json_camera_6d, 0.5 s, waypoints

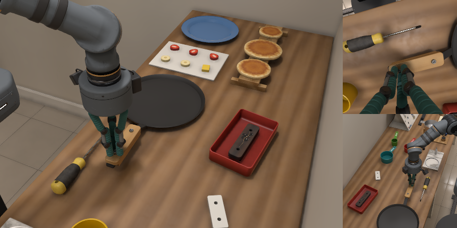R -128 79 800, -1 76 65, -8 -65 75, 10. Camera 647, 1 -76 -65
{"arm": {"position": [-0.128, 0.079, 0.800], "rotation": [-0.997, 0.048, -0.067, -0.082, -0.651, 0.755], "gripper": 0.010}}

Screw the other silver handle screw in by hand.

{"arm": {"position": [-0.129, 0.079, 0.800], "rotation": [-0.545, -0.548, 0.635, 0.839, -0.356, 0.413], "gripper": 0.006}}
